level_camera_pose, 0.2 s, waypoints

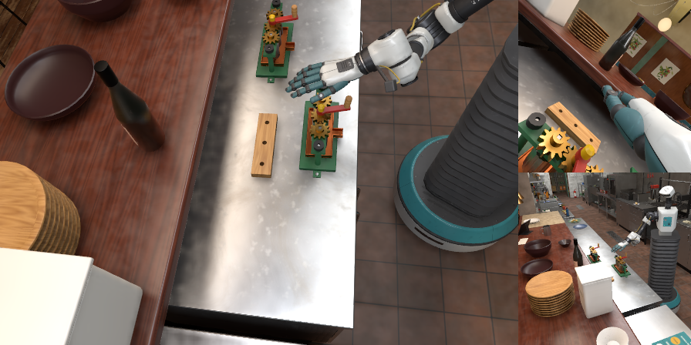R 78 890 659, -37 93 -4, -92 -37 -11, 27, tips 58 102 74, 26 140 101, 4 149 107, -17 138 104, -40 116 92. Base. Camera 1078, -10 89 44, 99 11 0
R520723415463593496408463489027t500500500i500500500m500500500r500500500l500500500 B500500500

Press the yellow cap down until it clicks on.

R520723415463593496408463489000t495479512i490445527m499433517r502457516l502485509
